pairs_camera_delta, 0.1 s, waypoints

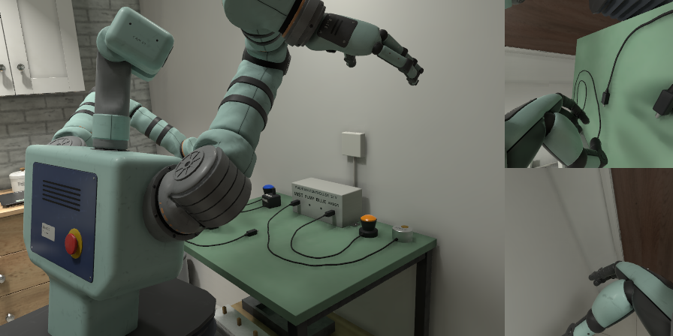R 175 -139 524, 61 32 72, 64 33 -69, 81, tips 13 -10 103, 18 89 104, 3 90 105. L -53 99 1148, 54 70 46, -51 -16 85, 15, tips 14 -20 91, 14 -59 92, 6 -37 62. Base. Camera 424, -6 -97 -22

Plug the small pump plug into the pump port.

R: position x=+0 y=-1 z=+0 | L: position x=-28 y=+11 z=-3 rotation rx=+0.7 ry=-2.4 rz=-1.6 thumb thumb_x=+0 thumb_y=+0 thumb_z=+0 index index_x=+0 index_y=+0 index_z=+0 middle middle_x=+0 middle_y=+0 middle_z=-1 | base forward=+0 left=-1 turn_left=+0.0
